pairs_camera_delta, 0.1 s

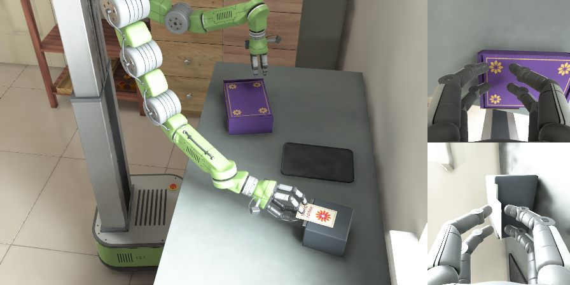R 259 202 1465, 90 42 -10, -23 67 71, 17, tips 18 -17 147, 18 16 146, -18 17 146, -18 -17 146. L 180 -289 1919, 10 74 66, 7 66 -75, 29, tips 18 22 147, 18 -23 147, -18 -22 147, -18 22 147. Base. Camera 1208, -1 -75 -66

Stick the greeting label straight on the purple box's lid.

R: position x=+0 y=+0 z=+0 rotation rx=+0.1 ry=+0.0 rz=+0.0 grip=-1 thumb thumb_x=+0 thumb_y=+2 thumb_z=+0 index index_x=+0 index_y=-2 index_z=+0 middle middle_x=+0 middle_y=-2 middle_z=+0 ring ring_x=+0 ring_y=+2 ring_z=+0 | L: position x=+0 y=+0 z=+1 grip=-1 thumb thumb_x=+0 thumb_y=+0 thumb_z=+1 index index_x=+0 index_y=+0 index_z=+0 middle middle_x=+0 middle_y=+0 middle_z=+0 ring ring_x=+0 ring_y=+0 ring_z=+0 | base forward=+0 left=+0 turn_left=+0.0
